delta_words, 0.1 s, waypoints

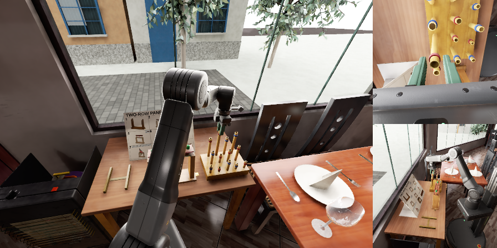R 192 524 654, 0 100 0, 17 0 -99, 28. Base. Camera 766, 0 59 81, 100 0 0

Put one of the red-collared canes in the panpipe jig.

R right 0 tipright 1 close 18 B500499500
